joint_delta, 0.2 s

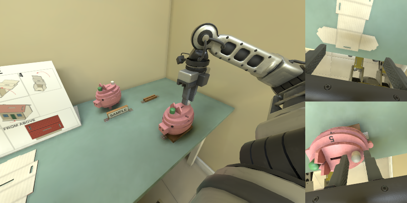R joints 113 85 -87 124 -74 110 39, 305 -356 145, 0 0 -100, 3 -100 0, 30. L joints 149 52 -115 115 131 -98 58, 321 211 242, 0 0 -100, 0 -100 0, 110. Torso joints 238. Base. Head -35 35. Camera 112 -51 368, 67 -47 -57, -57 -82 0

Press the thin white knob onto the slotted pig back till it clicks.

R510490514487515520504470 B500500500 E501500
